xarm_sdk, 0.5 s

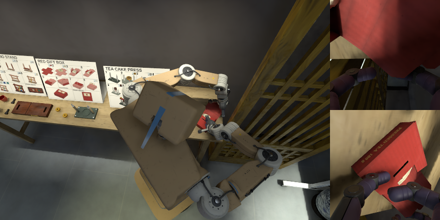R 353 54 45, 22 51 -83, 33 77 55, 0, tips 0 0 146, 0 12 108. L 515 62 18, 12 -25 -96, 70 70 -10, 22, tips 0 19 130, 0 -19 131. Base. Camera -91 -234 1148, 23 42 -88, 82 -56 -5
right.set_servo_cartesian([353.4, 53.6, 45.1, 146.6, 0.2, 156.8])
right.set_gripper_position(0)
right.move_thumb(0.0, -0.1, 146.0)
right.move_index(0.0, 11.6, 108.2)
left.set_servo_cartesian([515.0, 62.4, 17.5, -174.2, 15.2, 136.5])
left.set_gripper_position(148)
left.move_thumb(0.0, 19.4, 130.2)
left.move_index(0.0, -19.1, 130.9)
base.move(0.0, 0.0, 0.0)

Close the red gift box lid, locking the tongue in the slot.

right.set_servo_cartesian([353.5, 53.1, 41.1, 146.9, 0.2, 156.6])
right.set_gripper_position(41)
right.move_thumb(0.0, -11.5, 151.0)
right.move_index(0.0, 12.2, 108.9)
left.set_servo_cartesian([506.6, 108.5, 28.3, -172.1, 13.4, 126.2])
left.set_gripper_position(152)
left.move_thumb(0.0, 19.6, 129.5)
left.move_index(0.0, -19.2, 130.8)
base.move(-0.1, 0.0, 0.0)
